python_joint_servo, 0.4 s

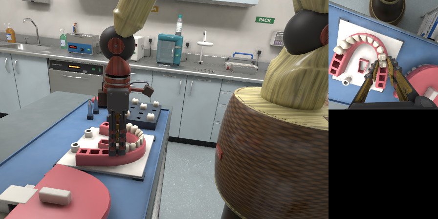R joints -7 17 42 97 0 24 -8, 518 57 73, 0 0 -100, -26 97 0, 28. Torso joints 348. Base. Camera 415 565 404, -4 -92 -38, -100 0 10
arm.servo_j([-0.115, 0.298, 0.733, 1.690, 0.000, 0.418, -0.148])
arm.gripper.move(0.028)
torso.move(0.348)
base.move(0.000, 0.000, 0.000)

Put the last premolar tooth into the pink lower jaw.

arm.servo_j([-0.115, 0.289, 0.728, 1.694, 0.000, 0.426, -0.148])
arm.gripper.move(0.033)
